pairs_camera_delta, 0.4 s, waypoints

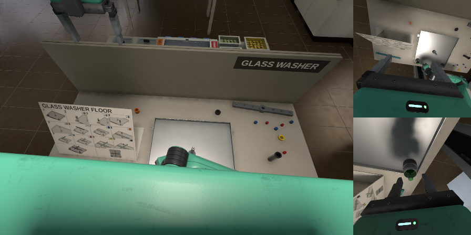R -70 261 679, -33 59 74, 39 80 -46, 54. L -212 -214 433, 0 50 87, 100 7 -4, 110. Base. Head 4 60. Camera 852, 0 -50 -87

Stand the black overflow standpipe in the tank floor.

R: position x=+139 y=-41 z=-22 rotation rx=-0.4 ry=+3.2 rz=+9.5 | L: position x=+1 y=+0 z=+0 rotation rx=+0.0 ry=-0.1 rz=+0.0 | base forward=+0 left=+0 turn_left=+0.0
